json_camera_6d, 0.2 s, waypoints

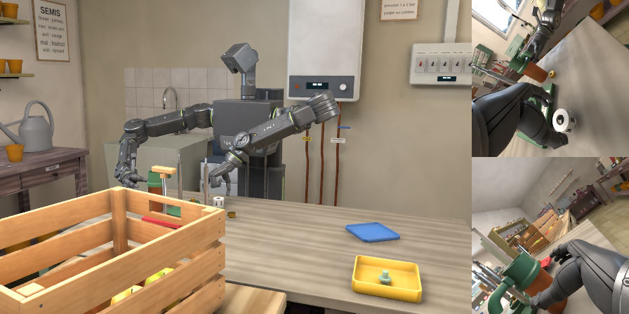R -319 97 1441, 88 16 -45, -47 17 -87, 75, tips 13 -5 104, 17 83 105, 3 83 105, -11 83 102, -23 82 89. L -65 128 1460, -1 100 4, 99 0 14, 59, tips 13 -3 104, 20 -75 105, 5 -75 105, -8 -34 56, -18 -33 50. Base. Camera 1302, 1 -98 -20
{"right": {"position": [-0.319, 0.097, 1.441], "rotation": [0.065, -0.971, -0.229, -0.470, 0.173, -0.865], "gripper": 0.075, "thumb": [0.013, -0.005, 0.104], "index": [0.017, 0.083, 0.105], "middle": [0.003, 0.083, 0.105], "ring": [-0.011, 0.083, 0.102], "little": [-0.023, 0.082, 0.089]}, "left": {"position": [-0.065, 0.128, 1.460], "rotation": [-0.139, -0.044, 0.989, 0.990, 0.001, 0.140], "gripper": 0.059, "thumb": [0.013, -0.003, 0.104], "index": [0.020, -0.075, 0.105], "middle": [0.005, -0.075, 0.105], "ring": [-0.008, -0.034, 0.056], "little": [-0.018, -0.033, 0.050]}, "base": [0.000, 0.000, 0.000]}

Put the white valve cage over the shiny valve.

{"right": {"position": [-0.318, 0.097, 1.442], "rotation": [0.066, -0.971, -0.229, -0.470, 0.173, -0.866], "gripper": 0.075, "thumb": [0.013, -0.004, 0.104], "index": [0.017, 0.083, 0.105], "middle": [0.003, 0.084, 0.106], "ring": [-0.011, 0.084, 0.102], "little": [-0.023, 0.083, 0.088]}, "left": {"position": [-0.064, 0.131, 1.461], "rotation": [-0.139, -0.046, 0.989, 0.990, 0.001, 0.140], "gripper": 0.059, "thumb": [0.013, -0.003, 0.104], "index": [0.020, -0.075, 0.105], "middle": [0.005, -0.075, 0.105], "ring": [-0.008, -0.034, 0.056], "little": [-0.018, -0.033, 0.050]}, "base": [0.000, 0.000, 0.000]}
